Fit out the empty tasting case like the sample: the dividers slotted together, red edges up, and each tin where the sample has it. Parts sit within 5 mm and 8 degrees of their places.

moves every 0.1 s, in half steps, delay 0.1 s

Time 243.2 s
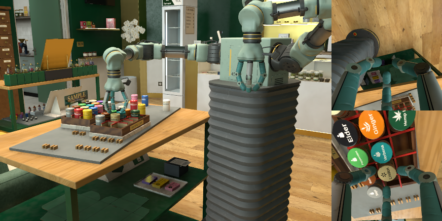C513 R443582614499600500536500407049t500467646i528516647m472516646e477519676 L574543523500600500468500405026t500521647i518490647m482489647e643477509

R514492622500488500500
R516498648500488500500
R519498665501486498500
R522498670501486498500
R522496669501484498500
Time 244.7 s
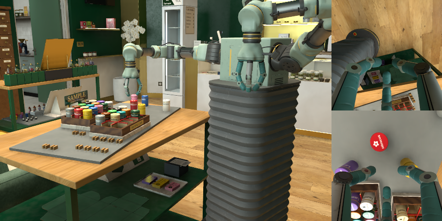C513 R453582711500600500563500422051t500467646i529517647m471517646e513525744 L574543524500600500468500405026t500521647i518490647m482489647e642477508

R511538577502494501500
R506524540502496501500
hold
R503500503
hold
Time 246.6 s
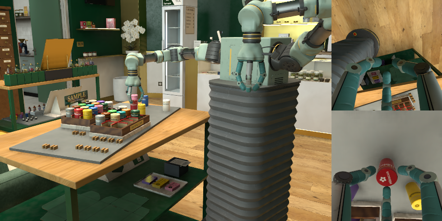C513 R454596724500600500566500425051t500467646i529517647m471517646e520529749 L574543524500600500468500405026t500521647i518490647m482489647e642477508

hold
hold
Rt500504500i496498500m503498500
Rm504498500
Rt500504500i496498500
Rt500504500i496498500m504498500
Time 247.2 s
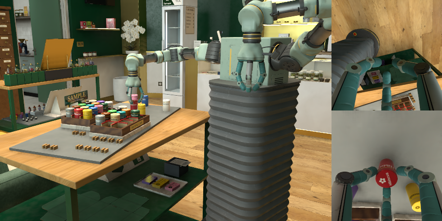C513 R454596724500600500566500425044t500470646i526515647m474515646e520529749 L574543523500600500468500405026t500521647i518490647m482489647e642477508

Rt500504500i496497500m504498500
Rt500499500i500499500
Rt500505498i493496497m506496498
Rt500511496i486492494m513492495
R503494499t500516494i480489491m518489491
R501482496
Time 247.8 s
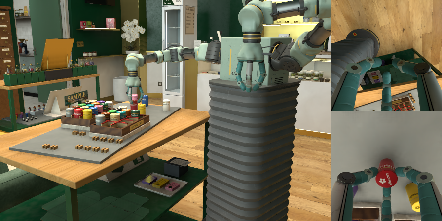C513 R454596724500600500566500425039t500472646i524514646m476514646e520529749 L574543523500600500468500405026t500521647i518490647m482489647e642477508

R502462488
R498430466500502500500
R494402439500504500500
R490388411500508500500
R486388391500510500500
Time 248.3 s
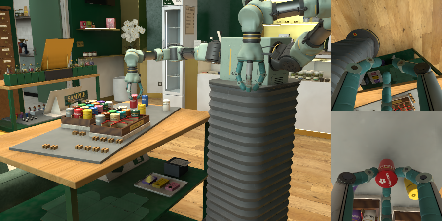C513 R453588720500600500565500424037t500473646i523513646m477513646e518527748 L574543524500600500468500405026t500521647i518490647m482489647e642477508

R484400371500512500500
R483416360500512500500
R482444352500512500500
R483468348500512500500
R482486345500512500500
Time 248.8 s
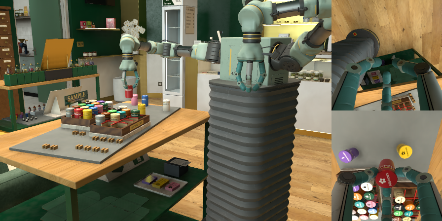C513 R450568694500600500559500419037t500473646i523513646m477513646e505521737 L573543523500600500468500405026t500521647i518490647m482489647e642477508

R482494343500512500500
R480496343499512502500
R482496343497512501500i483489491e428480383
R482496343497512501500
R482494345498514499500
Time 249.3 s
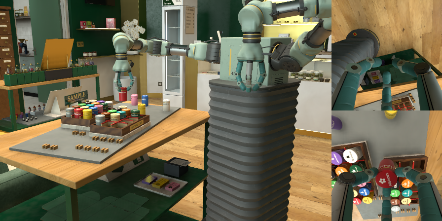C513 R446567661500600500551500414037t500473646i523513646m477513646e489517716 L573543523500600500468500405026t500521647i518490647m482489647e642477508

R480496345499514502500
R482496345500514500500
R482496343499512502500
R482496345499512502500
R483498354499510502500
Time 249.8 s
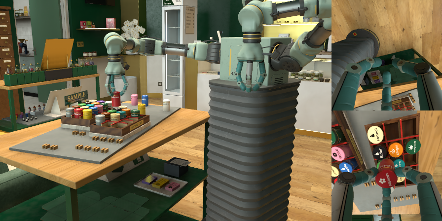C513 R441567628500600500543500410037t500473646i523513646m477513646e479515688 L574543523500600500468500405026t500521647i518490647m482489647e642477508

R484504371499510502500
R489512402497508501500
R493516435497506501500
R498514468
hold
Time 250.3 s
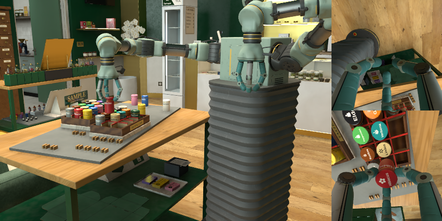C513 R438569603500600500537500407037t500473646i523513646m477513646e477515662 L574543523500600500468500405026t500521647i518490647m482489647e643477508

Rt500515494i484489492
hold
hold
hold
hold
R503498503
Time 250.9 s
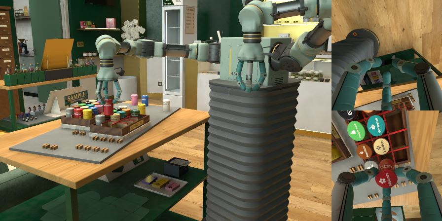C513 R438570601500600499536499407037t500473646i523513646m477513646e478516660 L574543523500600500468500405026t500521647i518490647m482489647e643477508

R503498505
hold
hold
hold
R504516501502500501500
R504534499
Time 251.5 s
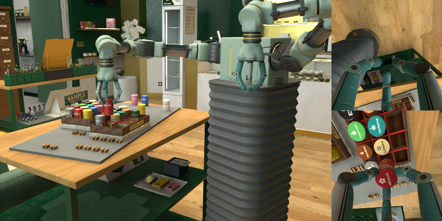C513 R438570601500600499536499407037t500473646i523513646m477513646e477516661 L574543523500600500468500405026t500521647i518490647m482489647e643477508

R506548500
R504548501
R503542503
R501540503
R502542501
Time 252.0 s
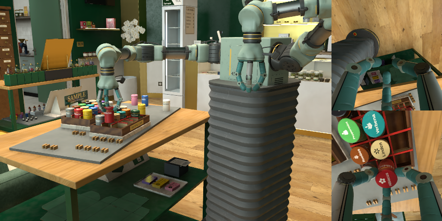C513 R438580601500600500536500407037t500473646i523513646m477513646e477521661 L574543523500600500468500405026t500521647i518490647m482489647e643477508

R504546501
R504544501
R503534503
R501520503
hold
